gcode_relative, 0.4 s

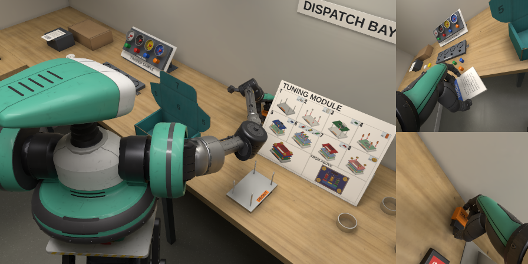R 609 -541 898, -17 -26 -95, 84 -54 0, 33, tips 15 14 124, 15 80 125, 6 43 71, -10 41 63, -21 40 56. L 477 205 1021, 0 0 -100, -96 26 0, 45, tips 15 -8 122, 15 -91 121, 7 -45 62, -10 -42 56, -22 -42 51. Base. Camera -577 -306 1886, 73 4 -68, 5 -100 0

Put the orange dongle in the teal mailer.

T1 G91 G1 X-6.0 Y6.2 Z60.6 A0.0 B0.0 C0.0 S17.7
T1 M100 (thumb) -0.7 1.1 0.1
T1 M100 (middle) 0.0 0.1 -2.7
T1 M100 (ring) 0.1 0.0 -2.5
T1 M100 (little) -0.4 -0.1 -1.6
T2 G91 G1 X0.0 Y0.0 Z0.0 A0.0 B0.0 C0.0 S29.9
